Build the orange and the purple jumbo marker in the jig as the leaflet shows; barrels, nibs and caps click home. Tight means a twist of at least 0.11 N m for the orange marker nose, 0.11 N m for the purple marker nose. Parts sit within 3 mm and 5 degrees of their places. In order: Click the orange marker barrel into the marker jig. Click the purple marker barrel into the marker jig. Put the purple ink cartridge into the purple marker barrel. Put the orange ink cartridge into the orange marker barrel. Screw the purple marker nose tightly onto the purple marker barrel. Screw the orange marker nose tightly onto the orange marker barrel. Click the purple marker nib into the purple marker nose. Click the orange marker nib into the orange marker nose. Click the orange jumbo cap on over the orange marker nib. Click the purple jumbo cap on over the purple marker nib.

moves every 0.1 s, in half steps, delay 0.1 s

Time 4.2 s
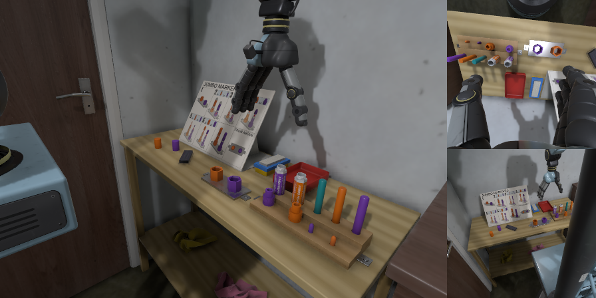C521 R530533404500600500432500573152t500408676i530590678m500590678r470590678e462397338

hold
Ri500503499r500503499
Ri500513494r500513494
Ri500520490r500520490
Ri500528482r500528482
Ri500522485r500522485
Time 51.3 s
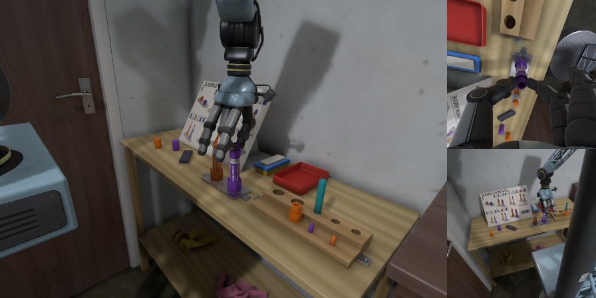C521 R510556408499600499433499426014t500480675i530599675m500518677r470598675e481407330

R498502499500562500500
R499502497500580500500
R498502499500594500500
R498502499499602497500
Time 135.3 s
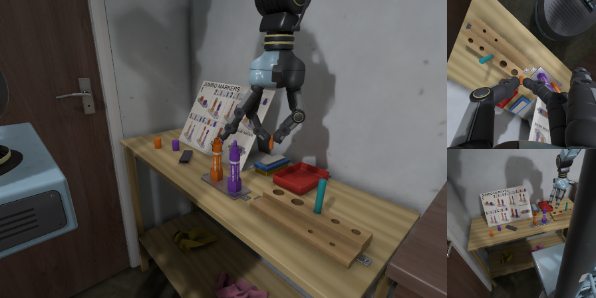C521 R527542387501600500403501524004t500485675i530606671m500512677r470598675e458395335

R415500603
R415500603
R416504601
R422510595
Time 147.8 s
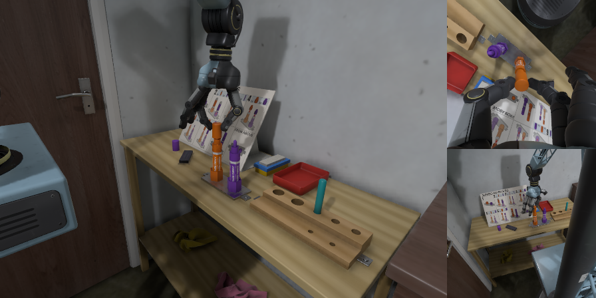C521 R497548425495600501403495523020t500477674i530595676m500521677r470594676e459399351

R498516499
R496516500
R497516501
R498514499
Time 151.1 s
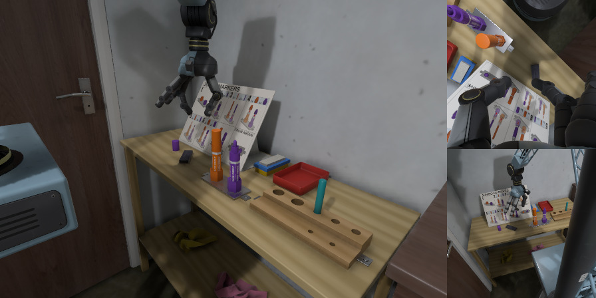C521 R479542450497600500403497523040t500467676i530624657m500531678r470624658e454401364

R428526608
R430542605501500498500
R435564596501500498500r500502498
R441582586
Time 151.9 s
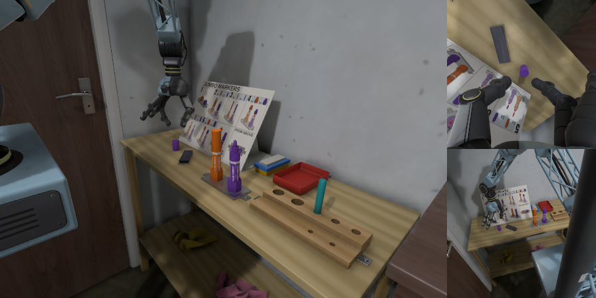C521 R453566488499600499403499523040t500467676i530624657m500531678r470623659e453422400

R498534503
R501512498501500498500
hold
R501500498
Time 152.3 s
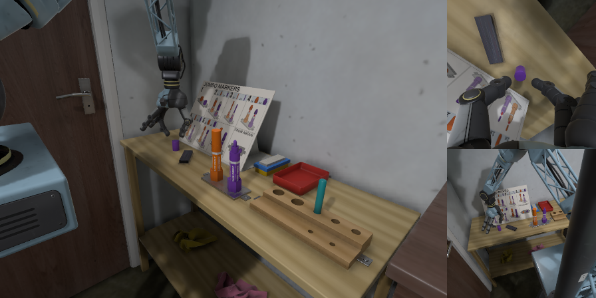C521 R451575490499600500403499523040t500467676i530624657m500531678r470623659e453427405

hold
hold
hold
R501508498
R503520499
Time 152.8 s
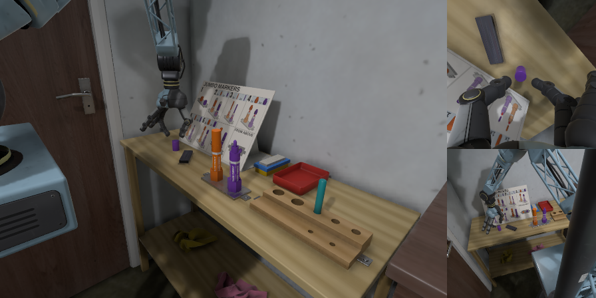C521 R451575490500600500403500523040t500467676i530624657m500531678r470623659e453427405

R503532499
R501536498
R499534497
R500524500
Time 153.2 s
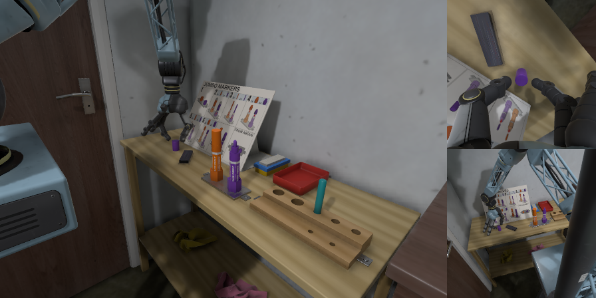C521 R451581490500600500403500523040t500467676i530624657m500531678r470623659e454430408

R500514500
hold
hold
hold
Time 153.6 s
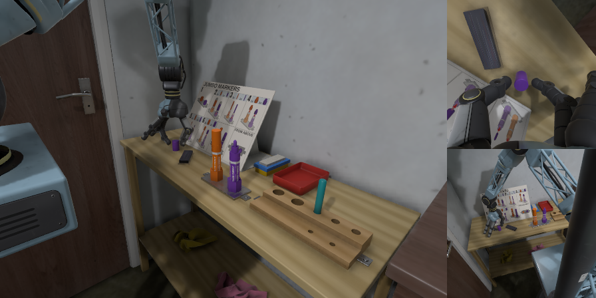C521 R451584490500600500403500523040t500467676i530624657m500531678r470623659e454432409

Rt500503500m500497500r500502498
Rt500505500m500496500
Rm500496500
Rt500505500m500496500
Rt500505500m500496500
Rt500505500m500496500
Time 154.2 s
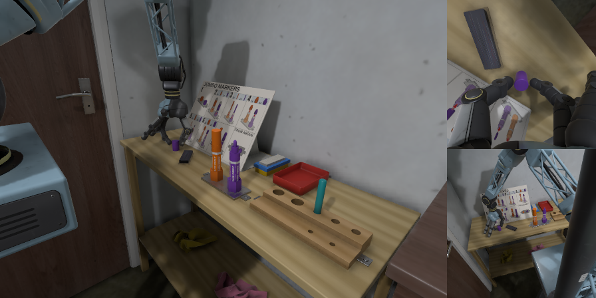C521 R451584490500600500403500523032t500472676i530624657m500527678r470622659e454432409

Rt500505500m500496500
Rt500501500m500499500
Rt500513495i500497503m500479492r500501499
Rt500526488i500493506m500460480r500497502
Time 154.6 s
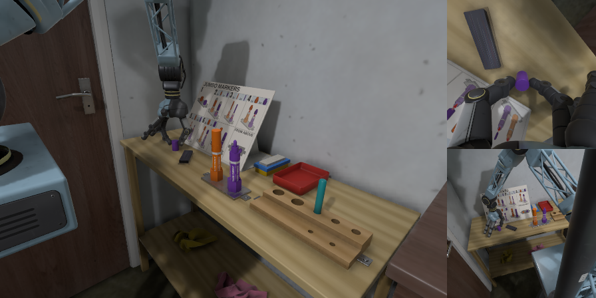C521 R451584490500600500403500523026t500476676i530624657m500525678r470622659e454432409

Rt500536481i500493506m500448467r500493505
Ri500492506m500449468r500492506
R500490500t500535482i500492506m500449468r500494504
R501472498i500492506r500498502
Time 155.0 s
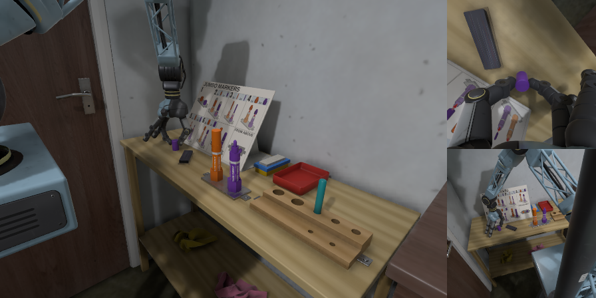C521 R451584490500600500403500523021t500478675i530616664m500522677r470610669e454432409

R509446489500498500500i500492505
R519418476500496500500i500492505r500502499
R530400462500494500500i500492505
R538396448500494500500i500492505
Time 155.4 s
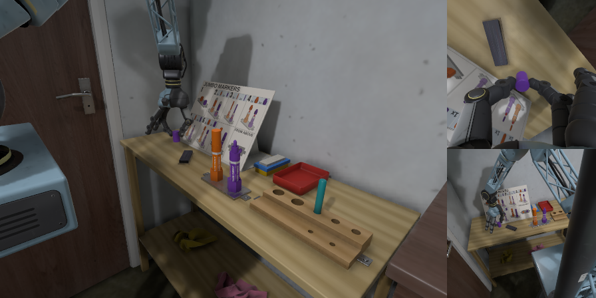C521 R454571487500600500402500521021t500478675i530607670m500522677r470609670e454426403

R545400441499494502500i500492504
R549404434499494502500
R553412427499492502500
R557422420498490499500i500496501m500448468e492448413
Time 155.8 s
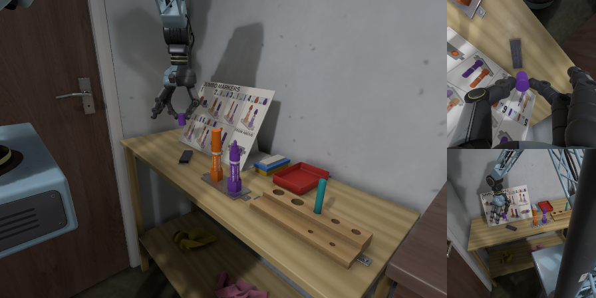C521 R464551475500600501401500516021t500478675i530598675m500522677r470607671e455412385

R561436411497490501500e488454416
R565452404497492501500e490460419
R568468399499492502500
R570482395500492500500
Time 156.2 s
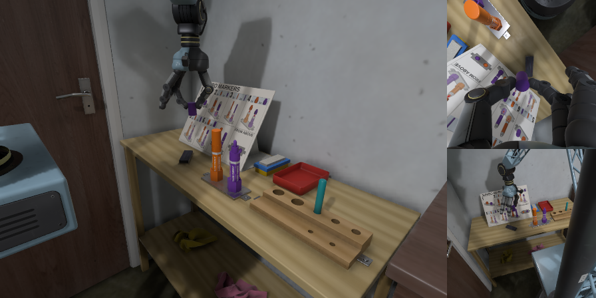C521 R477538456500600501400500509021t500478675i530594676m500522677r470607671e453402367

R570492395498490499500
R570498395497492501500
R570500395497492501500
R571500393498492499500
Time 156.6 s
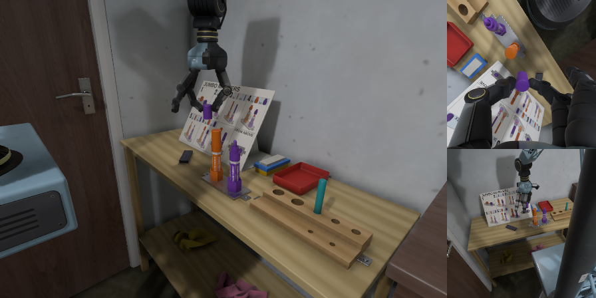C521 R491537434499600500400499503021t500478675i530594676m500522677r470607671e452397353

R570502395498494499500
R569508401498494499500
R556520419
R536528447500498500500
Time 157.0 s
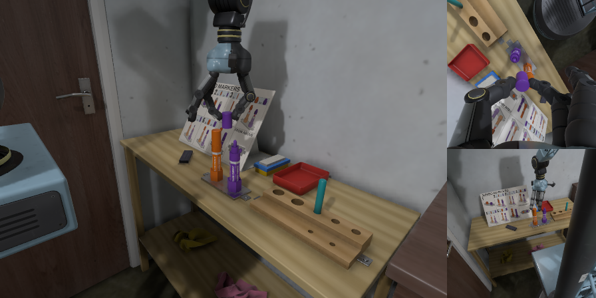C521 R506538413500600500400500497021t500478675i530594676m500522677r470607671e452394343

R518526474
R506514490
R500502496498500499500
hold
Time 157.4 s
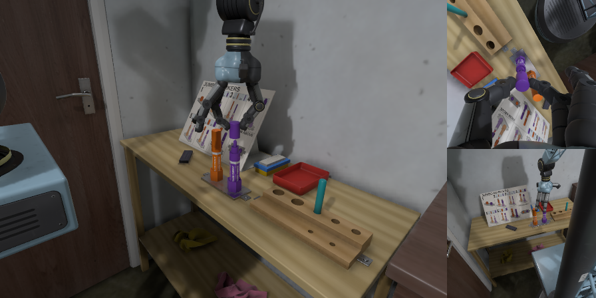C521 R509542408499600500400499497021t500478675i530594676m500522677r470607671e456395341

hold
hold
hold
R503506502499500502500
R505510503500500504500
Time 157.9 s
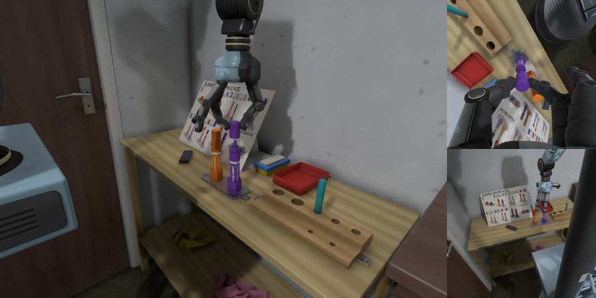C521 R509542408499600500400499497021t500478675i530594676m500522677r470607671e455395341

R505514503500500504500
R503514499
R500516500
R500516500
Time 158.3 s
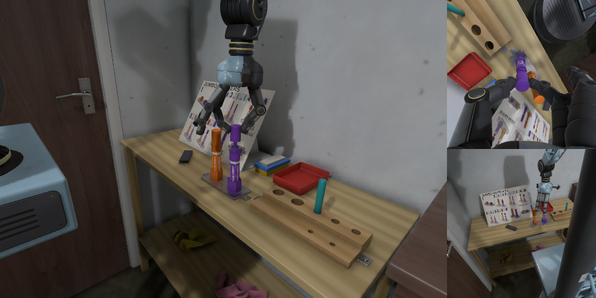C521 R510545408497600500400497497021t500478675i530594676m500522677r470607671e459397342

R500516500
R500516500
R500514500
R500514500
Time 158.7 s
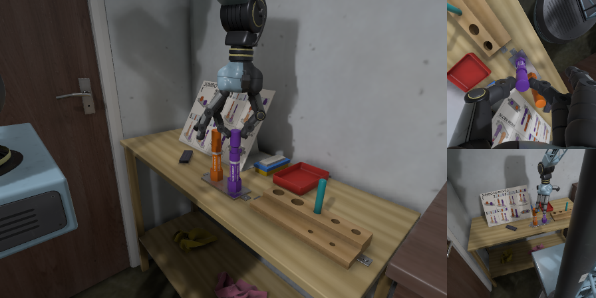C521 R510548408497600499400497497021t500478675i530594676m500522677r470607671e461398343

R500514500
R501516503
R502516504
R503514502
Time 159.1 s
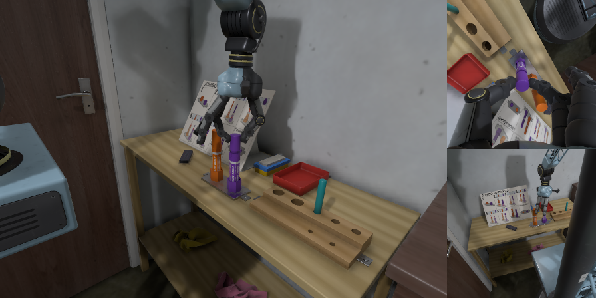C521 R510552408497600499400497497021t500478675i530594676m500522677r470607671e463399344

R502514501
R500516500
R498520499
R499524497
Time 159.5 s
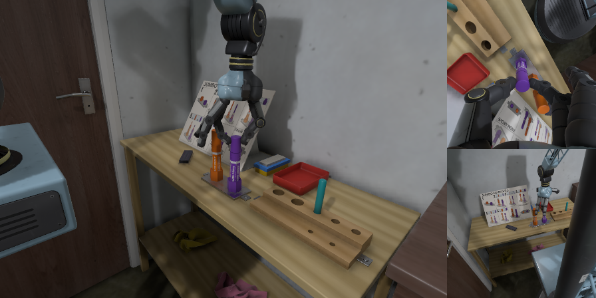C521 R511553409497600500400497497021t500479674i530594676m500523677r470607671e465400345

R500522500499500502500
hold
R498514499
R498506499500500500500
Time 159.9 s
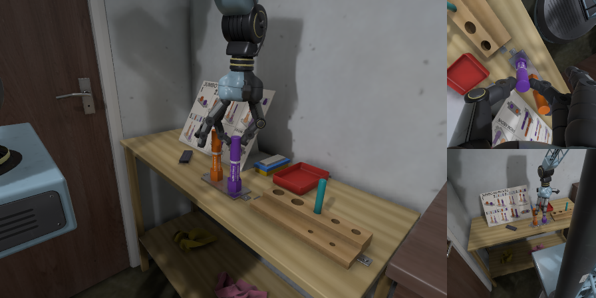C521 R511553409497600500400497497020t500479674i530594676m500523677r470607671e465400345

R498502499
R498498499
hold
hold
Rt500526488m500459479r500501500
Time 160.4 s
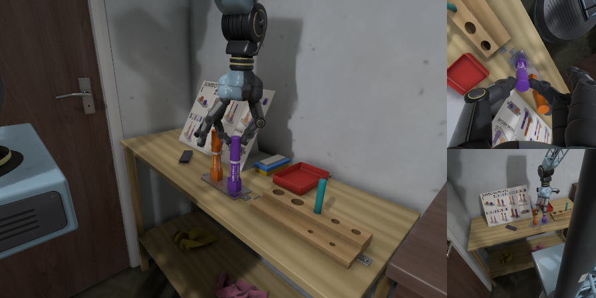C521 R510553408497600500400497497021t500479674i530594676m500522677r470607671e465400345

R497498501t500509497m500485495
R499498502t500499500m500499500
R500498500m500501500r500501500
R503496499r500498502
R503488499t500500499
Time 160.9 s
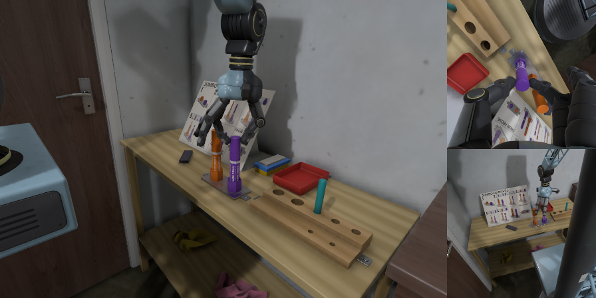C521 R510553409497600500400497497025t500476675i530594676m500525678r470607670e464400345

R500470500t500497500i500502499m500501500r500501500
R498448499t500491500i500511495m500506499r500507495
R491418492t500487501i500520489m500511500r500508495
R482398484t500486501m500513500r500514490
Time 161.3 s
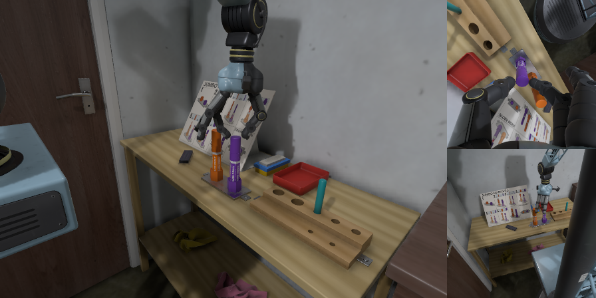C521 R510547409497600500400497497029t500474675i530597675m500527678r470607671e461398343

R471394475t500488501i500516489m500510501r500512490
R462408470i500512491
R465446469t500495500i500510493r500509493
R469484474t500497500i500507495r500507494
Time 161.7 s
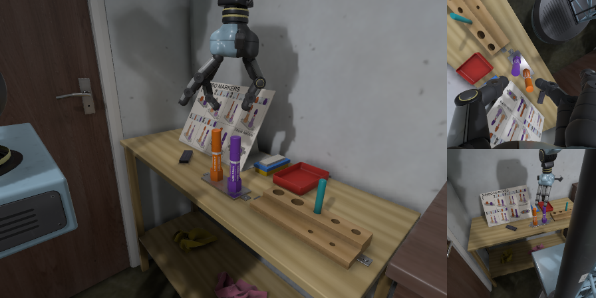C521 R505526404497600500400497497056t500460676i530618662m500539678r470618663e442390335

R483502485r500505496
Ri500501499r500502498
hold
hold
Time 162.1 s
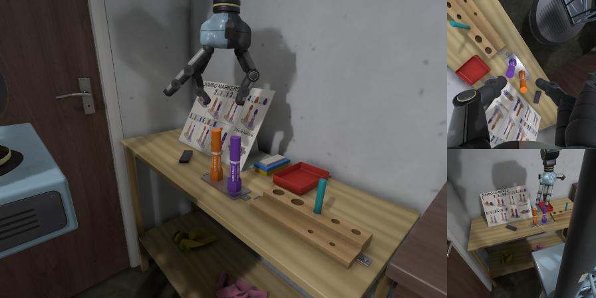C521 R501524400497600500400497497059t500458676i530624657m500540678r470624658e436389333

Ri500502498
Ri500503497
hold
hold
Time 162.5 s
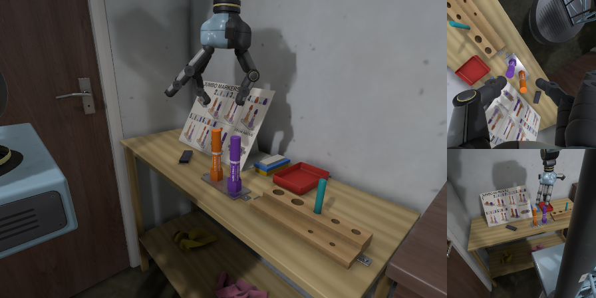C521 R501524400497600500400497497059t500458676i530622659m500540678r470624657e436389333

hold
Ri500504496
hold
hold
